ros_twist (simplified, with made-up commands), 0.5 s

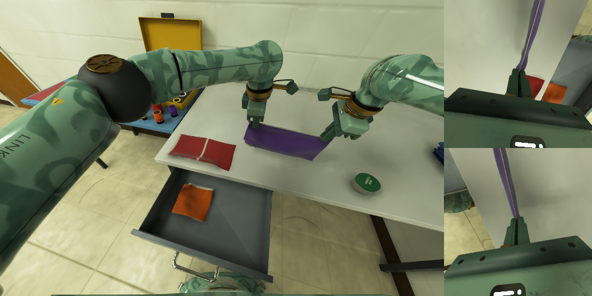R 512 -330 970, 21 2 -98, 95 -26 20, 2. L 574 -118 973, 17 -13 -98, -95 25 -20, 3. Base. Head 0 49. Camera 174 0 1300, 66 0 -75, 0 -100 0

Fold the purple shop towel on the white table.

right_twist: {linear: {x: 0.013, y: 0.009, z: 0.011}, angular: {x: -0.03, y: -0.09, z: -0.01}}
right_gripper: {position: 0.002}
left_twist: {linear: {x: 0.013, y: 0.004, z: 0.010}, angular: {x: -0.02, y: -0.10, z: 0.01}}
left_gripper: {position: 0.001}
cmd_vel: {linear: {x: 0.001, y: 0.000}, angular: {z: -0.001}}
head: {pan: 0.00, tilt: 0.00}
